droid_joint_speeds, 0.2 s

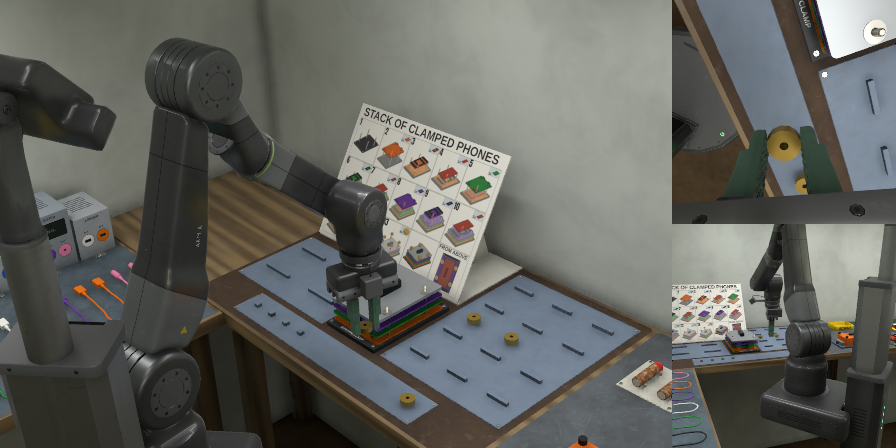R joints 34 28 103 0 48 -68, 352 -277 101, 0 0 -100, 56 -83 0, 25. Torso joints 472. Camera -1004 -496 1038, 87 16 -47, 15 -99 -7

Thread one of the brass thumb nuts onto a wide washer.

[-0.38, 0.18, -0.33, -0.01, 0.16, -1.44, 0.86, 0.000]
